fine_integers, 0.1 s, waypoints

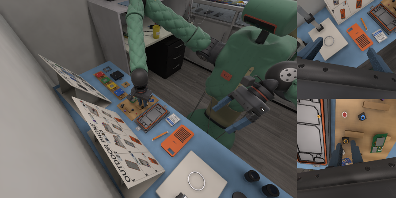R 632 -273 853, 0 0 -100, 38 -92 -1, 21. L 552 114 1067, 62 -27 -73, -65 -70 -30, 110. Base. Camera 914 156 1483, -40 -52 -75, -77 64 -4
63190,-27315,85313,-30760,-6154,49,2120,55249,11381,106689,-26458,12181,-11421,11000,0,0,0

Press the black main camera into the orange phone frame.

63181,-27324,84865,-30757,-6155,43,2120,55255,11394,106686,-26506,12162,-11396,11000,0,0,0
